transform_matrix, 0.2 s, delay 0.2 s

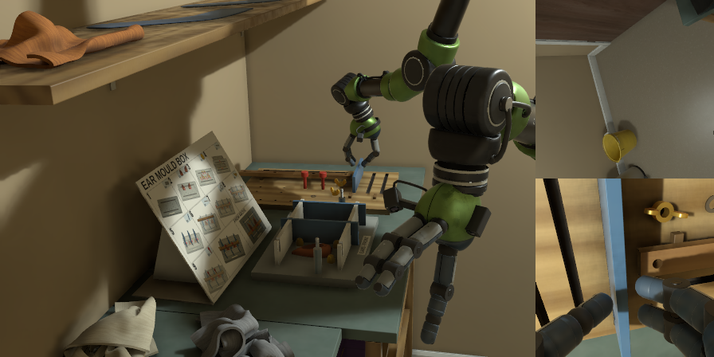R 131 -713 80, 7 -25 -97, 83 -52 19, 16, tips 0 -17 146, 12 16 146, -12 16 147. L 683 496 325, 66 30 -69, -63 -29 -72, 126, tips 0 75 145, 12 -74 147, -12 -74 147. Base. Camera 1018 1059 690, -30 -90 -31, -94 33 -5
right matrix: 0.548 0.834 0.070 0.131 0.819 -0.517 -0.248 -0.713 -0.171 0.193 -0.966 0.080; gripper: 0.016; thumb: 0.000 -0.017 0.146; index: 0.012 0.016 0.146; middle: -0.012 0.016 0.147
left matrix: 0.420 -0.627 0.655 0.683 -0.907 -0.290 0.304 0.496 -0.001 -0.723 -0.691 0.325; gripper: 0.126; thumb: 0.000 0.075 0.145; index: 0.012 -0.074 0.147; middle: -0.012 -0.074 0.147
base: 0.000 0.000 0.000

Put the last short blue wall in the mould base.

right matrix: 0.547 0.834 0.070 0.132 0.819 -0.517 -0.247 -0.713 -0.170 0.192 -0.967 0.068; thumb: 0.000 -0.017 0.145; middle: -0.012 0.016 0.146
left matrix: 0.420 -0.627 0.656 0.683 -0.907 -0.290 0.305 0.496 -0.001 -0.723 -0.691 0.325
